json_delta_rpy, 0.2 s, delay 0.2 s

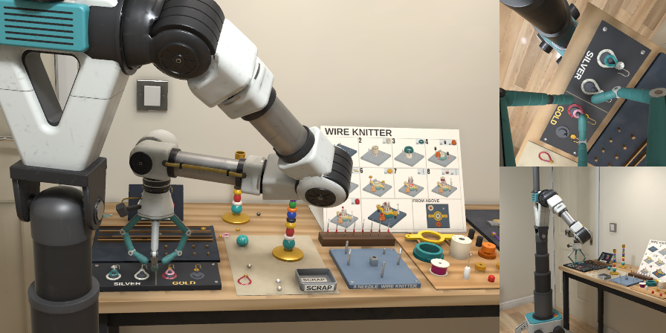R 277 -94 20, -4 -1 -100, 97 24 -4, 34, tips 0 -24 167, 20 12 167, -21 12 167. Base. Camera -911 -409 720, 94 9 -33, 12 -99 7

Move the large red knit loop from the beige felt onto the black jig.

{"arm": {"position": {"x": 11.8, "y": -50.7, "z": -0.3}, "rotation": {"roll": -0.1, "pitch": -0.3, "yaw": -3.3}, "grip": 0.19}}
